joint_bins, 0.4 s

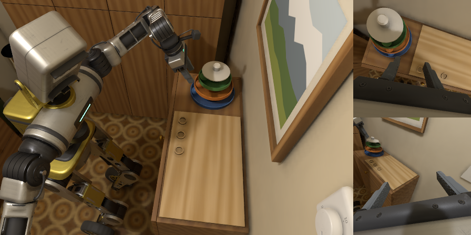R joints 10 59 52 110 117 -90 132, 352 -382 286, 66 71 -25, 73 -53 42, 110. L joints 107 62 -69 123 -90 108 71, 402 264 216, 46 10 -88, 22 -98 0, 54. Torso joints 384. Base. Camera 522 -406 881, -14 57 -81, 97 26 1

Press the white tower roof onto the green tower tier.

done
